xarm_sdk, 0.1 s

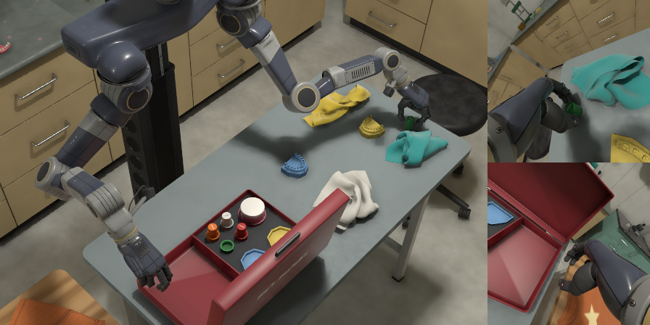R 403 -448 973, 0 0 -100, 100 0 0, 38, tips 15 20 124, 24 74 125, 6 73 125, -10 40 66, -22 39 60. L 511 555 839, 0 -1 -100, -91 -42 0, 35, tips 15 -21 124, 24 -71 126, 7 -72 125, -10 -40 66, -21 -39 60. Base. Camera 1146 -961 2353, -45 50 -74, 74 67 0
right.set_servo_cartesian([403.3, -447.8, 972.5, 179.8, -0.3, 90.0])
right.set_gripper_position(339)
right.move_thumb(15.0, 20.1, 124.4)
right.move_index(23.9, 73.6, 124.9)
right.move_middle(5.9, 73.1, 125.1)
right.move_ring(-10.0, 40.3, 66.3)
right.move_little(-21.8, 38.7, 59.7)
left.set_servo_cartesian([510.5, 555.5, 839.3, 179.9, -0.3, -65.1])
left.set_gripper_position(312)
left.move_thumb(15.0, -21.1, 124.3)
left.move_index(24.0, -70.8, 125.9)
left.move_middle(6.5, -72.0, 125.4)
left.move_ring(-10.0, -40.2, 66.5)
left.move_little(-20.8, -39.5, 59.7)
base.move(0.0, 0.0, 0.0)

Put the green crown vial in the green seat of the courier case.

right.set_servo_cartesian([403.3, -447.6, 972.6, 179.7, -0.3, 90.0])
right.move_thumb(15.1, 20.1, 124.4)
right.move_middle(5.9, 72.6, 125.0)
right.move_ring(-10.0, 40.3, 66.4)
right.move_little(-21.6, 38.6, 59.7)
left.set_servo_cartesian([510.5, 555.6, 839.2, 179.9, -0.3, -65.1])
left.set_gripper_position(136)
left.move_thumb(15.0, -31.7, 124.2)
left.move_index(23.9, -61.2, 125.8)
left.move_middle(6.5, -60.5, 125.4)
left.move_ring(-10.0, -40.2, 66.6)
left.move_little(-20.9, -39.5, 59.0)
base.move(0.1, 0.0, 0.0)
